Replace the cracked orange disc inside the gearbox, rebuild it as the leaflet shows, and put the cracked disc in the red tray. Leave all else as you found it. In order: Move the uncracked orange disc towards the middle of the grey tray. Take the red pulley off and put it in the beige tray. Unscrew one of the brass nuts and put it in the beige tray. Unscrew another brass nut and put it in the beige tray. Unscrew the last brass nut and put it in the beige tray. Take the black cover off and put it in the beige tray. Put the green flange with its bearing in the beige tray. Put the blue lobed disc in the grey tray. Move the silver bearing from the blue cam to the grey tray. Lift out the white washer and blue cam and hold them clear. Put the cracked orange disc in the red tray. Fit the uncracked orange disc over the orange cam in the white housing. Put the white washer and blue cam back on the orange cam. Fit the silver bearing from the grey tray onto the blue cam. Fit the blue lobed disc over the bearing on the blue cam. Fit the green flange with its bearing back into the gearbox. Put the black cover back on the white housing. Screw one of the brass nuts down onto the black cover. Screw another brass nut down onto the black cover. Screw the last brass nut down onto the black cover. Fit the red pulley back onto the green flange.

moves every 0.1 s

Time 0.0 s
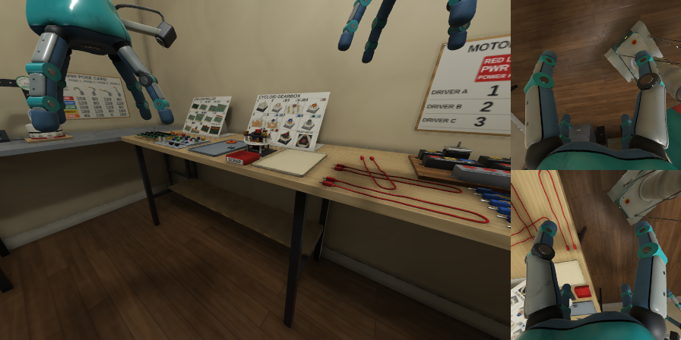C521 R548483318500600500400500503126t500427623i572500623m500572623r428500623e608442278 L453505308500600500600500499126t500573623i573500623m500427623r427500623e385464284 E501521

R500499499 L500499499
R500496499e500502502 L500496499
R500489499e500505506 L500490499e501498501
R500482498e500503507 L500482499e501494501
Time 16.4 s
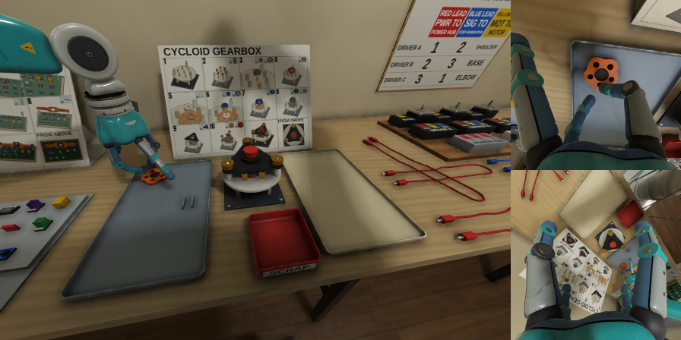C538 R529476326500600500401500483126t500427623i572500623m500572623r428500623e591453304 L436560326500600501547499588016t500517622i596500608m500488621r404500608e392493269 E490538

Lt500502502m500492503
Lm500495502
hold
hold
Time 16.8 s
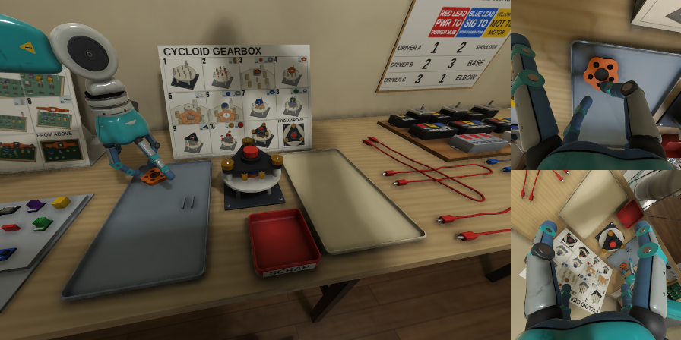C538 R529476326500600500401500483126t500427623i572500623m500572623r428500623e591453304 L436560326500600501547499588021t500517623i596500609m500483623r404500609e392493269 E490538

hold
L500498499
L500497499
hold
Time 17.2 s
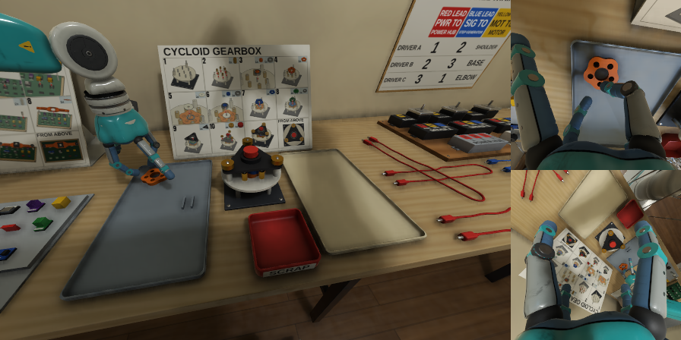C538 R529476326500600500401500483126t500427623i572500623m500572623r428500623e591453304 L436560326500600501547499588021t500517623i596500609m500483623r404500609e392493269 E490538

hold
L498507499500499500500
L497515499
L498517499
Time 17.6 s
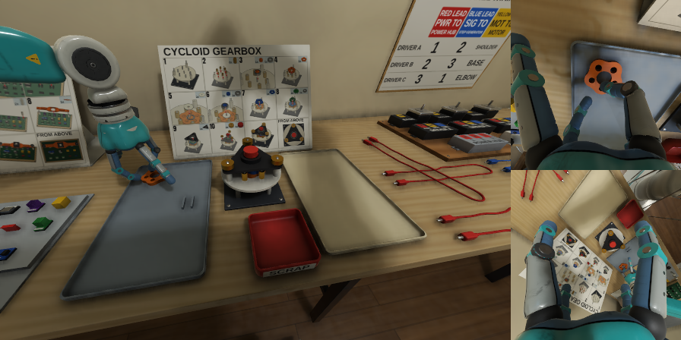C538 R529476326500600500401500483126t500427623i572500623m500572623r428500623e592453304 L435564326500600501547500589021t500517623i596500609m500483623r404500609e393495269 E490538

L499514499500500500500
L500510499
L500506499
L500502499
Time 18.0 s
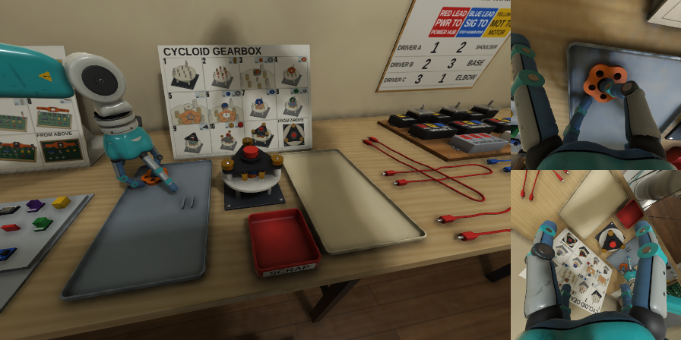C538 R529476326500600500401500483126t500427623i572500623m500572623r428500623e591453304 L435568326500600500546500589021t500517623i596500609m500483623r404500609e394497269 E490538

hold
hold
L501500499m500499500
hold
L500500499
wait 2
Lt500496500m500504500
hold
Lt500496500
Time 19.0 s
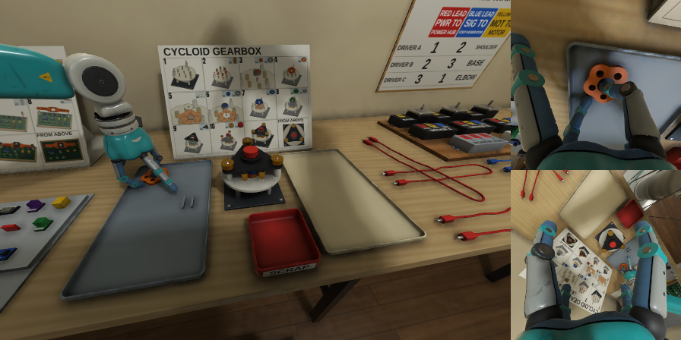C538 R529476326500600500401500483126t500427623i572500623m500572623r428500623e591453304 L435568326500600500547500589018t500515623i596500609m500483623r404500609e394497269 E490538

Lt500496500m500505500
Lt500496500m500505500
Lt500496500m500505500
Lt500495500m500506499
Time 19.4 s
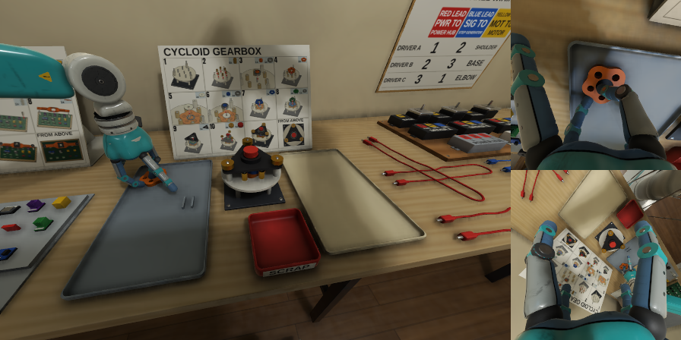C538 R529476326500600500401500483126t500427623i572500623m500572623r428500623e591453305 L435568326500600500547500589012t500510624i596500609m500485624r404500609e394497269 E490538

Lt500497498m500507497
Lt500491494i498500502m500517490r502500502
Lt500485489i495500504m500526483r505500504
L501499500t500484489i495500504m500526482r505500504
L501495500i495500504m500525484r505500504
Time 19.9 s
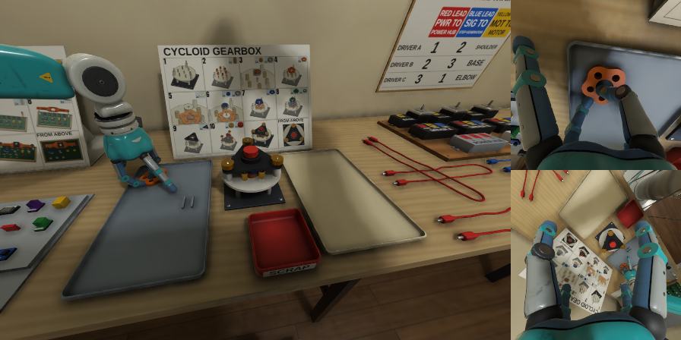C538 R529476326500600500401500483126t500427623i572500623m500572623r428500623e591453304 L435569326500600500547500589008t500509622i592500612m500487623r408500612e394497269 E490538

L500491500t500485490i495500504r505500504
L500487500i495500504r505500504
L500486499i494500504r506500504
L500485499
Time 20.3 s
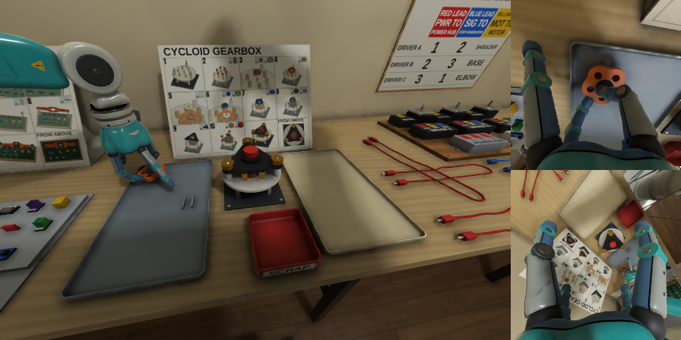C538 R529476326500600500401500483126t500427623i572500623m500572623r428500623e591453304 L435564326500600501546500589008t500509622i587500616m500487623r413500616e393495269 E490538

L500488499
L500493499i497500502r503500502
Li496500502r504500502
hold
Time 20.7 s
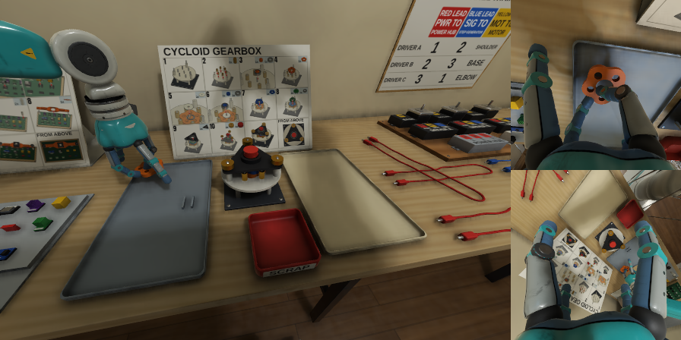C538 R529476326500600500401500483126t500427623i572500623m500572623r428500623e591453304 L435561326500600501546500589008t500509622i583500619m500487623r417500619e392494269 E490538

hold
L506497493500508500500i498500501r502500501
L513495487500516500500i497500501r503500501
L516495484500518500500
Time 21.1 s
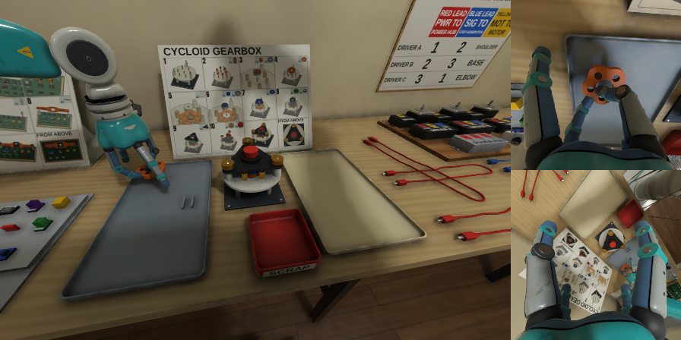C538 R529476326500600500401500483126t500427623i572500623m500572623r428500623e592453304 L438561323500600500557500582008t500509622i579500621m500487623r421500621e392493269 E490538

L516495484500518500500
L515495484500519500500i498500501r502500501
L515496484500519500500
L514500485500517500500
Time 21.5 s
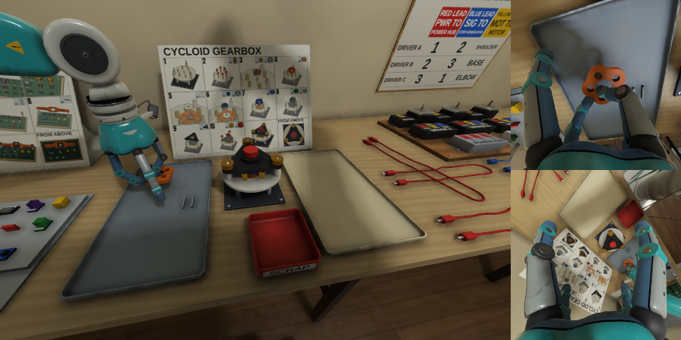C538 R529476326500600500401500483126t500427623i572500623m500572623r428500623e591453304 L444559317500600501578500563008t500509622i576500622m500487623r424500622e391493269 E490538

L513506487500515500500
L508513491499509500500
L503517496
L501514499500501500500
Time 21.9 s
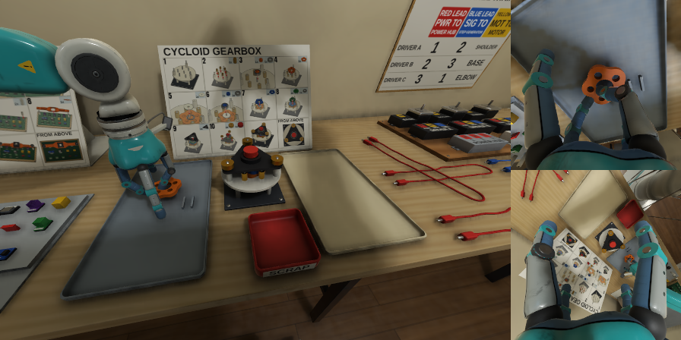C538 R529476326500600500401500483126t500427623i572500623m500572623r428500623e591453304 L448564313499600500586501551008t500509622i575500622m500487623r425500622e393495269 E490538

L500509499
L500506499
L500505499
hold
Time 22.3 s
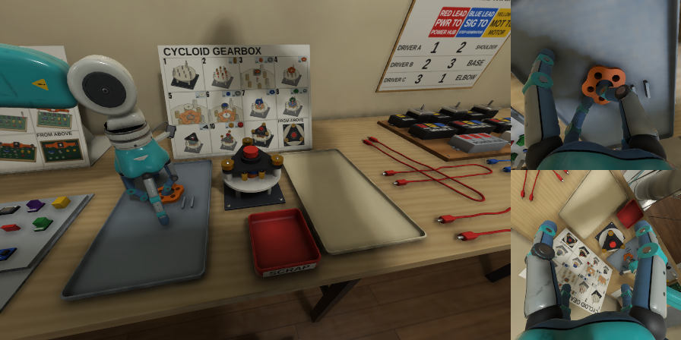C538 R529476326500600500401500483126t500427623i572500623m500572623r428500623e591453304 L448569313499600500586500551008t500509622i575500622m500487623r425500622e394497269 E490538

hold
L500500500
hold
hold
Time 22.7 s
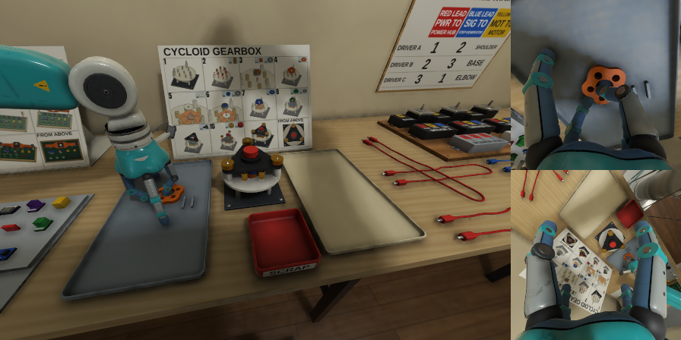C538 R529476326500600500401500483126t500427623i572500623m500572623r428500623e591453304 L448569313499600500586501551008t500509622i575500622m500487622r425500622e394497269 E490538

hold
hold
R495508499500504500500t500508500i492500500m500492500r508500500e500498500 L500501499t500492495m500513493
R490518498500507500500t500512500i488500500m500488500r512500500e501495499 L500500499t500501500m500501500
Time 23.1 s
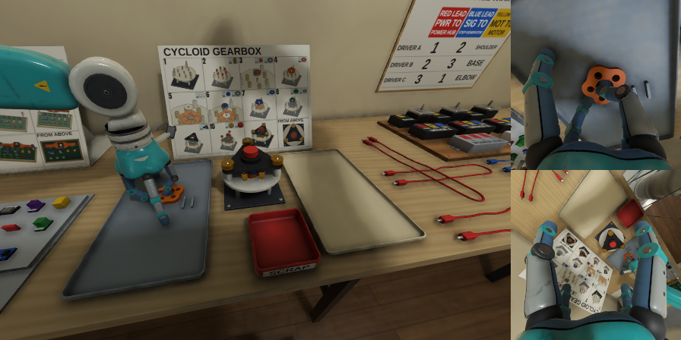C538 R529477326500600500401500484126t500428623i572500623m500572623r428500623e591453304 L448569313499600500586501551008t500509622i575500622m500487622r425500622e394497269 E490538

R487526497500510500500t500511500i489500500m500489500r511500500e501496499 L499498499t500501500m500499500
R484532497500512500500t500509499i490500499m500490499r510500499e497496500 L499494499t500502500m500497500
R481536498500514500500t500506500i490500500m500490500r510500500e493500502 L499487499t500503500m500496500
R480539497501515501500t500505500i489500500m500489500r511500500e490510505 L499480499501501500500
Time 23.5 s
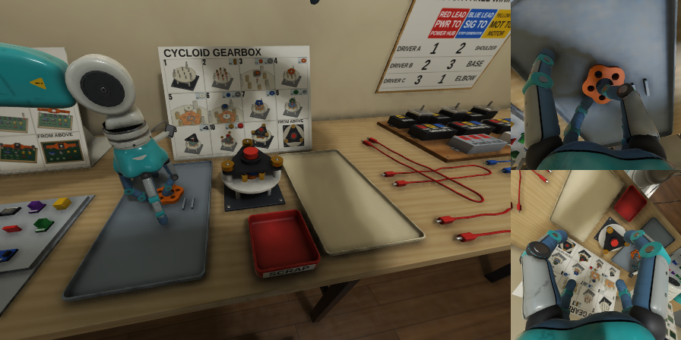C538 R521493326500600500400500503099t500443623i556500623m500556623r444500623e590452305 L448567313499600500586500551015t500512622i575500622m500484623r425500622e393496269 E490538

R480541496501515501500t500505500i488500500m500488500r512500500e487519507 L499473497500509500500t500503500i506500497m500499500r494500497
R480541497500516500500t500506500i489500500m500489500r511500500e484520507 L500466495500519500500t500503500i512500494m500499500r488500494
R479541497500516500500t500508500i489500500m500489500r511500500e484519506 L498460493500531500500t500503500i514500492r486500492
R479541497500516501500t500508500i488500500m500488500r512500500 L497456490500541500500i513500491r487500491
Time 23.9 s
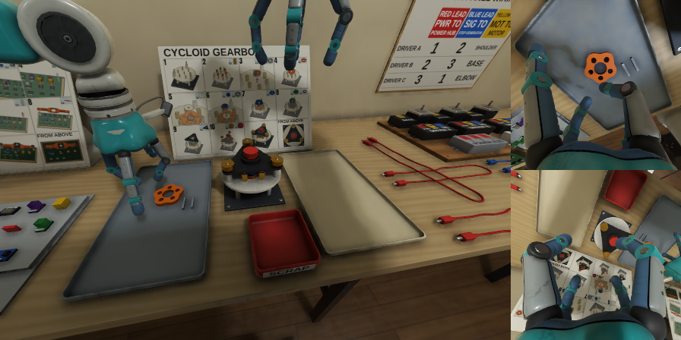C538 R512511324500600500404500527079t500450623i543500623m500543623r457500623e583460307 L447553311500600501597500525020t500516622i586500617m500483623r414500617e389488269 E490538

R479541497500515501500t500509500i488500500m500488500r512500500e481529505 L498457490499543500500i508500493r492500493
R479540497501515500500t500508500i488500500m500488500r512500500 L498461491499540500500t500501501i507500494r493500494
R481537498501514500500t500512500i494500500m500494500r506500500 L498467493500534500500
R483533497500513501500t500512500i494500500m500494500r506500500 L498474493500526500500
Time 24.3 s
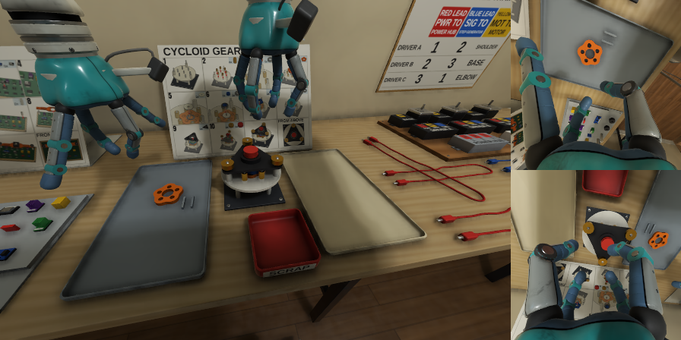C538 R503529323500600501412500548055t500461623i530500624m500530624r470500624e575471309 L446536308500600501594501466022t500518623i592500612m500482623r408500612e385477268 E490538

R486528497500511500500t500512500i496500500m500496500r504500500 L500485495499515500500i502500498r498500498
R489521498500508500500t500505498i490500497m500490497r510500497 Li502500498r498500498
R494512499t500517493i473500487m500473487r527500487 L500498500r497500497
R499502499501501501500t500504499i495500498m500495498r505500498 Li504500496r497500497
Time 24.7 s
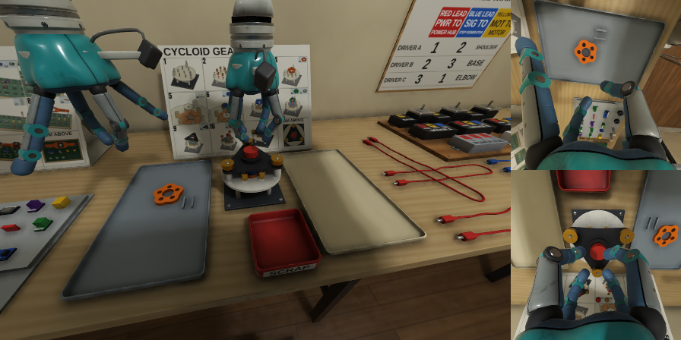C538 R498539323500600500419500558030t500475621i518500620m500518620r482500620e570477309 L446533307500600500589500454022t500518623i592500612m500482623r408500612e385475268 E490538

R500498499t500512496i487500494m500487494r513500494
R500498499500500500500t500494504i514500506m500514506r486500506
Ri513500505r487500505
hold
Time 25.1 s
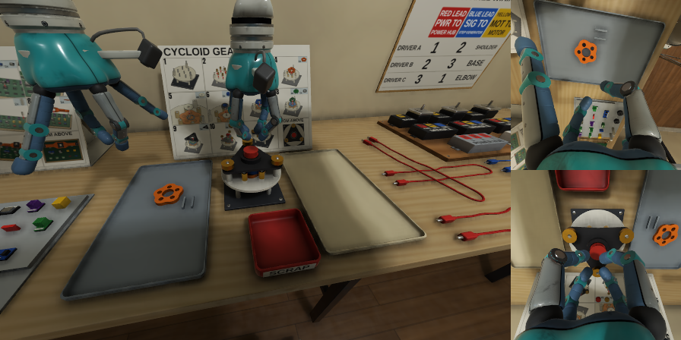C538 R498539323500600500419500559023t500479621i516500620m500516620r484500620e570477309 L446532307500600500589500454022t500518623i592500612m500482623r409500613e385475268 E490538

hold
Rm500503501
hold
hold
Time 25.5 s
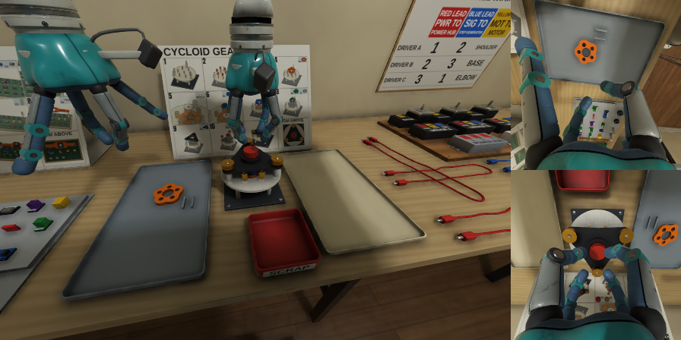C538 R498539323500600500419500559038t500474624i526500623m500525623r474500623e570477309 L446532307500600500589500454022t500518623i592500612m500482623r409500613e385475268 E490538

hold
hold
R500497499
hold
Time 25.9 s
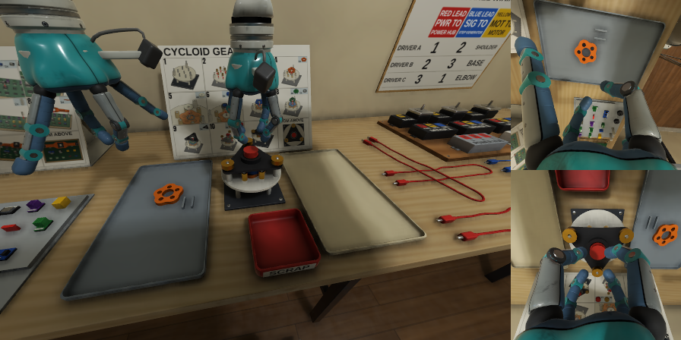C538 R498539323500600500419500559038t500474624i526500623m500526623r474500623e570477309 L446532307500600500589500454022t500518623i592500612m500482623r409500613e385475268 E490538

hold
hold
R499505499
R497512499
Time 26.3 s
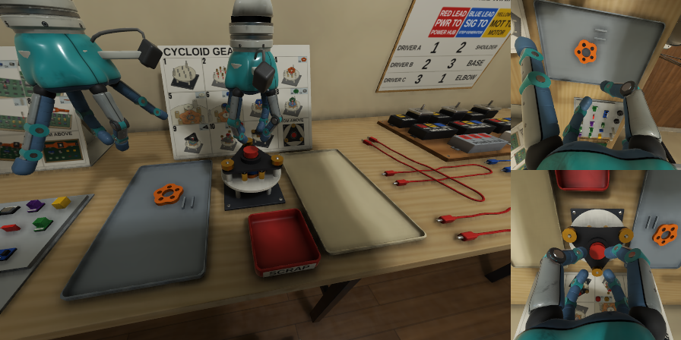C538 R498540323500600500419500559038t500474624i526500623m500526623r474500623e569477309 L446532307500600500589500454022t500518623i592500612m500482623r409500613e385475268 E490538

R497514499
R499512499
R500509499
R500507499
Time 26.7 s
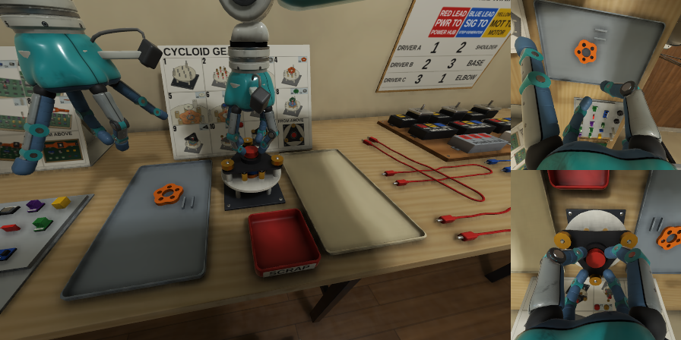C538 R497545323500600500419500559038t500474624i526500623m500526623r474500623e568481309 L446532307500600500589500454022t500518623i592500612m500482623r409500613e385475268 E490538

R500506499
R500504499
R500502499
hold
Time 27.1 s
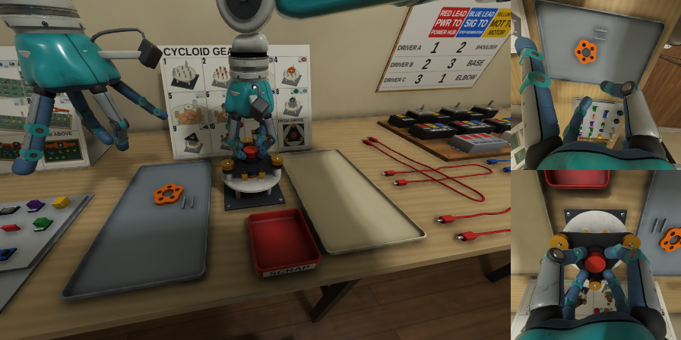C538 R497548323500600500419500558038t500474624i526500623m500526623r474500623e568482308 L446532307500600500589500454022t500518623i592500612m500482623r409500613e385475268 E490538

hold
hold
Rt500506500i495500500m500495500r505500500
hold
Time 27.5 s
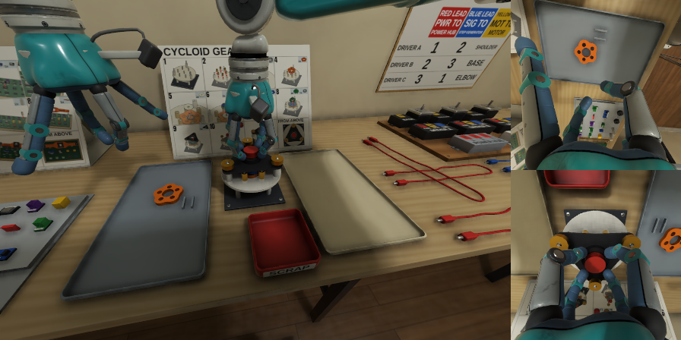C538 R497548323500600500419500559036t500475624i525500623m500525623r475500623e568482308 L446532307500600500589500454022t500518623i592500612m500482623r409500613e385475268 E490538

Rt500506500m500494500
Rt500506500i495500500m500494500r505500500
Rt500504500i495500500m500494500r505500500
Rt500501499i495500500m500499499r501500500
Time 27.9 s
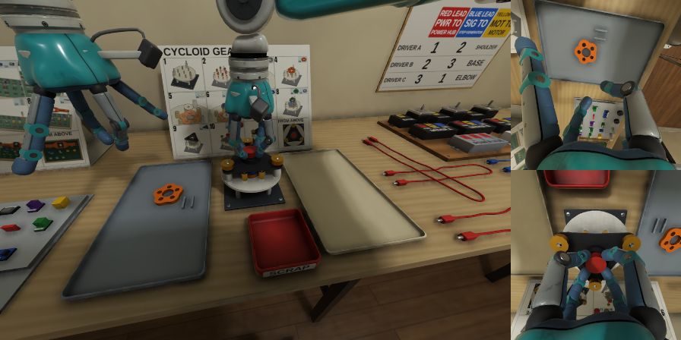C538 R497548323500600500419500559027t500481624i520500623m500521624r479500623e568482308 L446532307500600500589500454022t500518623i592500612m500482623r409500613e385475268 E490538

Rt500506498i495500498m500493497r505500498
Rt500511495i488500494m500485493r513500494
Rt500516492i482500489m500478489r520500489
Ri482500490m500479489r520500489
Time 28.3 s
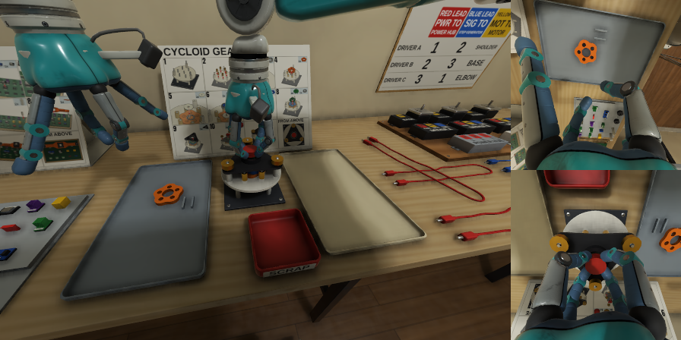C538 R497548323500600500419500559022t500483623i518500622m500519623r481500623e568482308 L446532307500600500589500454022t500518623i592500612m500482623r409500613e385475268 E490538

R500496499r519500490
R500493499
R500489499
R501488499
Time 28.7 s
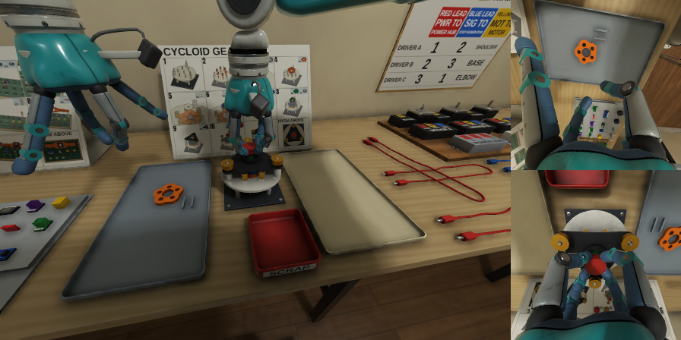C538 R497546323500600501419499559022t500483623i517500622m500518623r481500622e568481308 L446532307500600500589500454022t500518623i592500612m500482623r409500613e385475268 E490538

R501490499
R500489499
R500490499
R500494499
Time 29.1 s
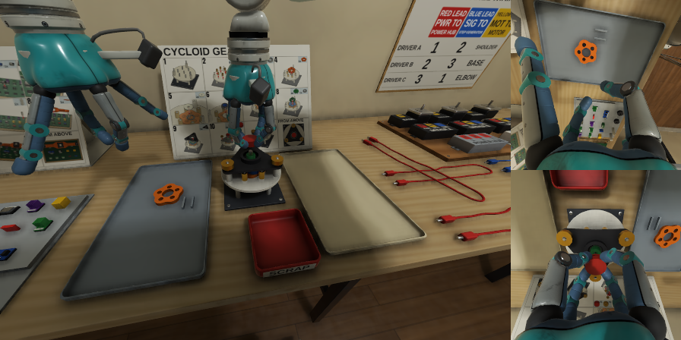C538 R497542323500600500419500559022t500483623i517500622m500518623r481500622e568479309 L446532307500600500589500454022t500518623i592500612m500482623r409500613e385475268 E490538

hold
hold
R512498497500503500500
R526498495500506500500
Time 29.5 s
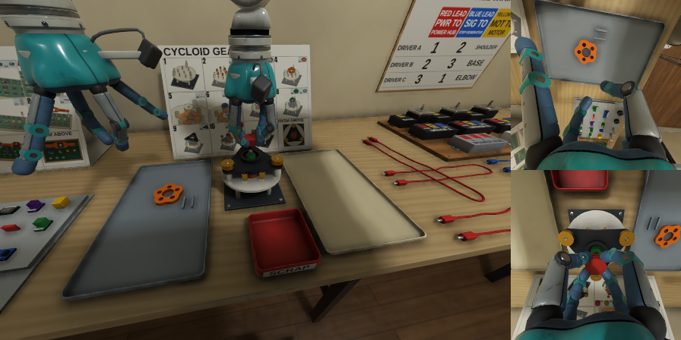C538 R498542322500600500419500559022t500483623i517500622m500518623r481500622e571479309 L446533307500600500589500454022t500518623i592500612m500482623r409500613e385475268 E490538

R537499495500509500500e535495498
R544499494500511500500e542495495
R549501493500512500500
R552504493500512500500
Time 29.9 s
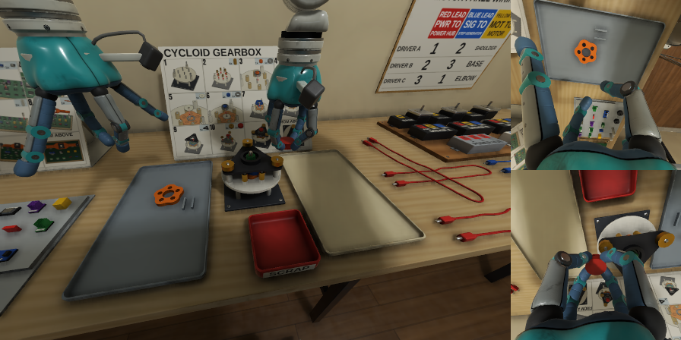C538 R517543320500600501430499572021t500483623i517500622m500518623r481500622e589478307 L446533307500600500589500454022t500518623i592500612m500482623r409500613e385475268 E490538

R552509493499510500500
R549514493499508500500
R547520493500506500500
R545524494500505500500
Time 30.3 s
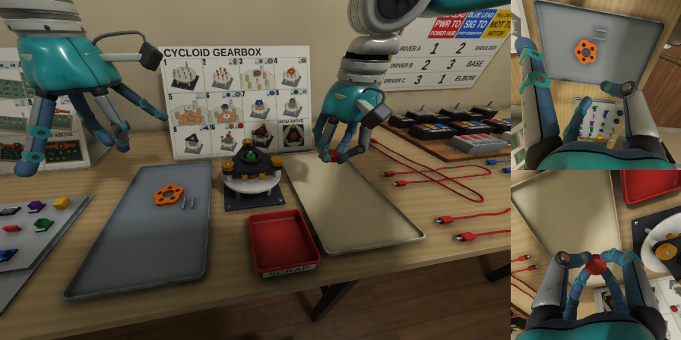C538 R540549318500600501440499580021t500483623i517500622m500518623r481500622e609480298 L446533307500600500589500454022t500518623i592500612m500482623r409500613e385475268 E490538

R539524495500504500500
R533523495
R524521496500501499500i484501492m499480490r519501490e514503489
R515520498500501500500i484501492m499480490r519501490
